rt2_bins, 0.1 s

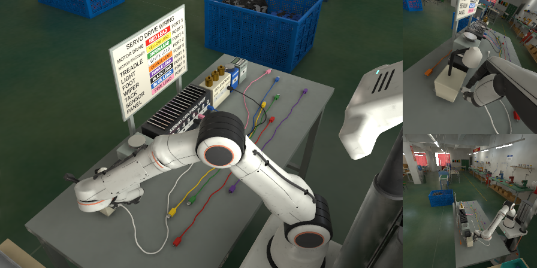R 661 118 74, 26 0 -97, -2 -100 0, 2, tips 21 49 177, 23 81 179, 9 64 89, -14 61 79, -31 59 72. Base. Camera -9 609 1095, 40 -62 -67, -84 -54 -1

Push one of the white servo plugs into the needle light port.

0 128 128 128 128 128 128 255 128 130 127 129 126 127 128 128 128 128 128 128 128 128 128 128 128 128
